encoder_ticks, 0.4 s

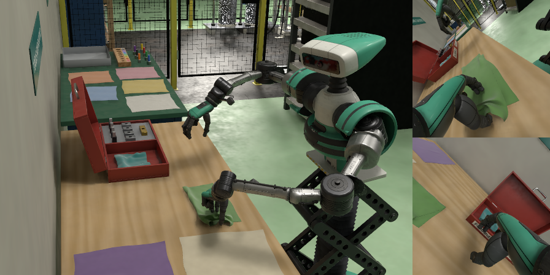R joints 84 83 -74 125 -116 58 -141, 495 -281 148, 9 0 -100, 98 16 9, 56, tips 15 11 125, 24 82 126, 6 83 125, -10 40 66, -22 39 59. L joints 71 44 -71 84 106 -65 -62, 524 114 18, 0 -5 -100, 1 100 -5, 58, tips 15 -10 124, 23 -83 126, 7 -83 125, -10 -41 66, -21 -39 60. Torso joints 228. Base. Camera 978 1469 951, -26 -87 -41, -96 28 2
3005,2998,1207,3473,734,2711,440,56,15,11,125,24,82,126,6,83,125,-10,40,66,-22,39,59,2861,2547,1239,2998,3252,1304,1343,58,15,-10,124,23,-83,126,7,-83,125,-10,-41,66,-21,-39,60,228,0,0,2048

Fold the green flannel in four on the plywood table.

3004,2989,1206,3478,720,2719,459,49,15,18,125,23,76,126,6,77,125,-10,40,66,-21,39,60,2862,2559,1240,3018,3243,1317,1373,52,15,-16,124,23,-78,125,7,-78,125,-10,-41,66,-21,-39,60,228,0,0,2048
